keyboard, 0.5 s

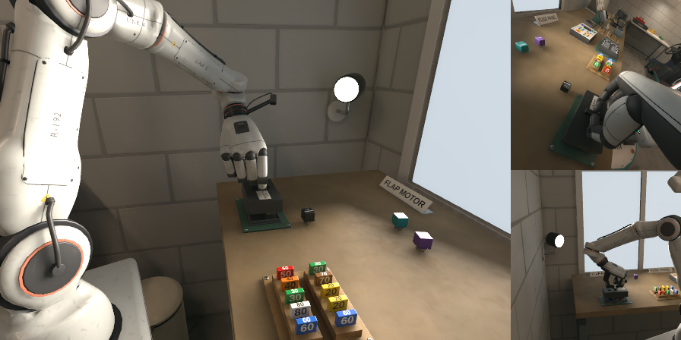R 8 294 636, 15 99 1, 15 -1 -99, 0, tips 25 51 155, 26 78 157, 10 63 89, -15 60 80, -31 59 72. Base. Camera 370, 0 36 93, 100 1 0

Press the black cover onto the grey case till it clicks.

> f25
